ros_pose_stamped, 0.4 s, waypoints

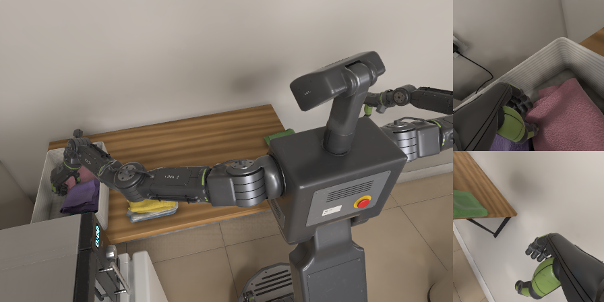R 417 -385 1001, 21 10 -97, 89 40 23, 53, tips 15 13 125, 21 81 125, 4 80 125, -12 81 122, -28 83 110. L 474 750 934, 9 -3 -100, -5 -100 3, 29, tips 15 -25 124, 21 -69 125, 4 -69 125, -12 -70 122, -28 -71 109. Base. Camera -444 397 1863, 68 -19 -71, -29 -96 -3
right_pose: {position: {x: 0.4171, y: -0.3854, z: 1.0009}, orientation: {x: 0.539, y: 0.834, z: 0.097, w: 0.061}}
right_gripper: {position: 0.0529}
right_thumb: {thumb_x: 0.0148, thumb_y: 0.0126, thumb_z: 0.1248}
right_index: {index_x: 0.0211, index_y: 0.0807, index_z: 0.1249}
right_middle: {middle_x: 0.0037, middle_y: 0.0803, middle_z: 0.1250}
right_ring: {ring_x: -0.0124, ring_y: 0.0808, ring_z: 0.1215}
right_little: {little_x: -0.0277, little_y: 0.0827, little_z: 0.1096}
left_pose: {position: {x: 0.4737, y: 0.7495, z: 0.9336}, orientation: {x: 0.999, y: -0.026, z: 0.044, w: 0.016}}
left_gripper: {position: 0.0285}
left_thumb: {thumb_x: 0.0154, thumb_y: -0.0253, thumb_z: 0.1244}
left_index: {index_x: 0.0210, index_y: -0.0690, index_z: 0.1252}
left_middle: {middle_x: 0.0040, middle_y: -0.0687, middle_z: 0.1252}
left_ring: {ring_x: -0.0123, ring_y: -0.0697, ring_z: 0.1217}
left_little: {little_x: -0.0277, little_y: -0.0712, little_z: 0.1089}
base: {forward: 0.0000, left: 0.0000, turn_left: 0.000}

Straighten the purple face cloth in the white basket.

right_pose: {position: {x: 0.4169, y: -0.3859, z: 1.0008}, orientation: {x: 0.540, y: 0.834, z: 0.099, w: 0.061}}
right_gripper: {position: 0.0527}
right_thumb: {thumb_x: 0.0149, thumb_y: 0.0126, thumb_z: 0.1245}
right_middle: {middle_x: 0.0037, middle_y: 0.0804, middle_z: 0.1249}
right_ring: {ring_x: -0.0130, ring_y: 0.0800, ring_z: 0.1222}
right_little: {little_x: -0.0276, little_y: 0.0829, little_z: 0.1096}
left_pose: {position: {x: 0.4734, y: 0.7497, z: 0.9294}, orientation: {x: 0.999, y: -0.026, z: 0.043, w: 0.016}}
left_gripper: {position: 0.0287}
left_thumb: {thumb_x: 0.0154, thumb_y: -0.0254, thumb_z: 0.1244}
left_index: {index_x: 0.0210, index_y: -0.0687, index_z: 0.1259}
left_middle: {middle_x: 0.0040, middle_y: -0.0690, middle_z: 0.1259}
left_ring: {ring_x: -0.0124, ring_y: -0.0704, ring_z: 0.1218}
left_little: {little_x: -0.0276, little_y: -0.0710, little_z: 0.1089}
base: {forward: -0.0001, left: -0.0006, turn_left: 0.000}
